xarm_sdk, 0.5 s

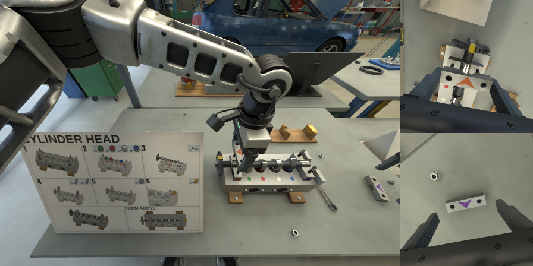R 292 -610 62, -1 0 -100, -95 32 1, 104. L 333 -111 170, 0 -1 -100, 100 3 0, 84. Base. Head 0 47. Camera 120 0 478, 68 0 -73, 0 -100 0
right.set_servo_cartesian([292.5, -609.7, 61.9, 179.6, 0.0, -108.6])
right.set_gripper_position(800)
left.set_servo_cartesian([333.2, -110.7, 170.1, 179.8, 0.3, 91.4])
left.set_gripper_position(646)
base.move(0.0, 0.0, 0.0)
head.move(0.0, 47.0)

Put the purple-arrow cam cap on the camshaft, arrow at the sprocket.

right.set_servo_cartesian([293.5, -609.6, 53.1, 179.6, 0.0, -108.5])
left.set_servo_cartesian([330.6, -111.9, 164.6, 179.8, 0.4, 90.3])
left.set_gripper_position(567)
base.move(-0.1, 0.0, 0.0)
